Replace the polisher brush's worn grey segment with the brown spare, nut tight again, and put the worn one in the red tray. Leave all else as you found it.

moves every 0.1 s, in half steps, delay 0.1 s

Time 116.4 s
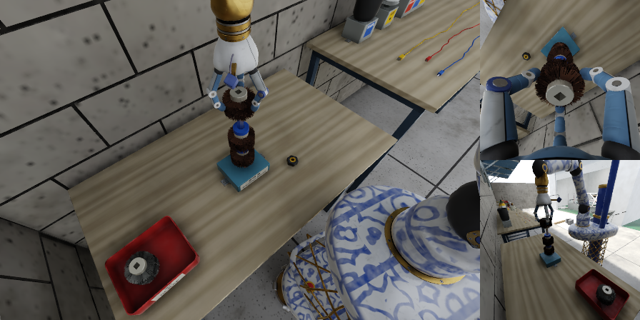C556 R498588346500600500417500556070t500458646i537522647m462522647e564512301

R501542499
R500534500
R500526500
R500518500t500510498i487492497m513492497
R501510499t500503499i496497499m505497499
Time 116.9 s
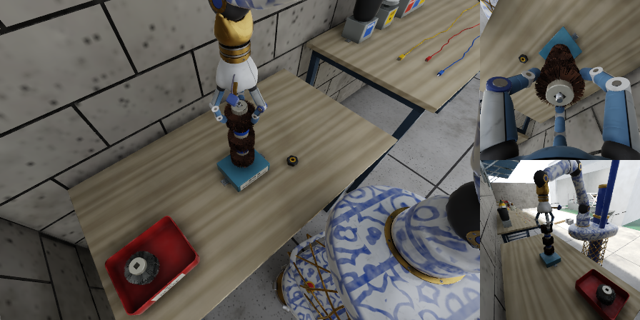C556 R498597346500600500417500556070t500458646i537521647m462522647e563513302

Rt500499500i501500500m499500500
Rt500499500i501501500m499501500
Rt500498500i501501500m499501500
Rt500498500i502501500m498501500
Rt500494500i505503500m495503500
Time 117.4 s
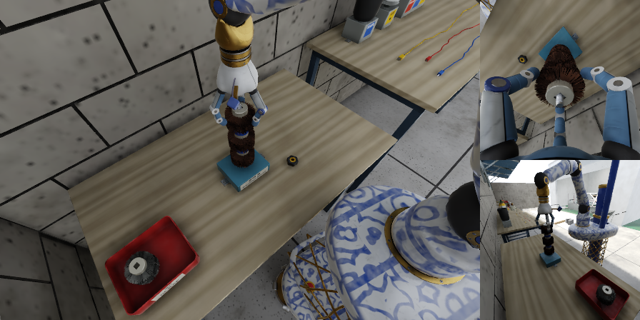C556 R498598346500600500417500556075t500455646i538523647m460523647e562513302

Rt500493500i507504500m494504500
Ri505503500m496502500
hold
hold
hold
R500486500
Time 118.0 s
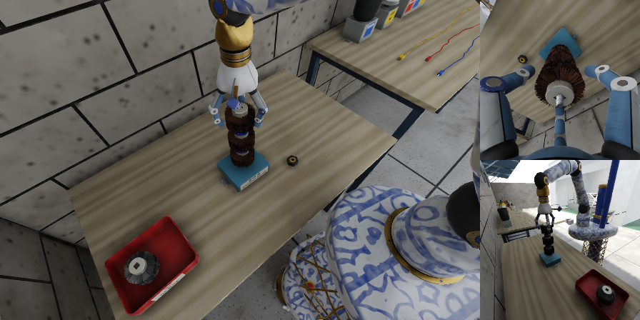C556 R498598346500600500417500556088t500448646i544526647m455526647e562513302

R500470500
R500446500
R501430501t500503500i498498500m503499500
R507428501t500509500i493495500m507496500
R518442501500498500500t500512500i490494500m510494500
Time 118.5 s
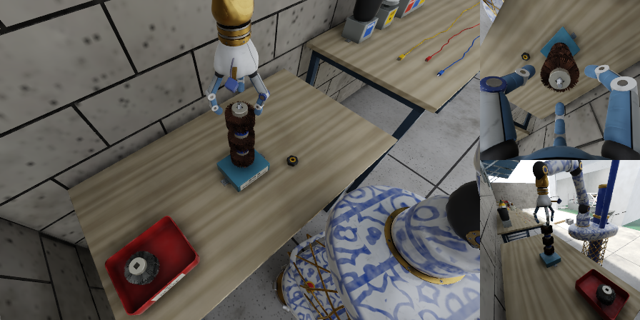C556 R498586346500600500417500556086t500449646i544525647m456525647e564512301

R544466507500486500500t500512500i490494500m510494500
R569492512499474499500t500511500i490494500m511494500
R591510513499464499500t500502500i497498500m503498500
R596520513500462500500t500507499i491495498m509495498
R596538513500462500500t500503500i497498500m503498500
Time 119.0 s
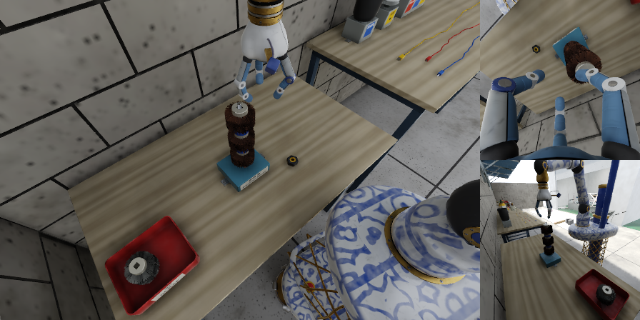C556 R517582349499600500406499535056t500464646i531518646m469518647e577506296

R586558512499462499500t500504499i495498499m505497499
R569578509500456497500t500508498i490495497m510494497
R554590508501452499500t500500501i501501501m500500501
R540598505500452500500t500498501
R530604504500454500500m495503502
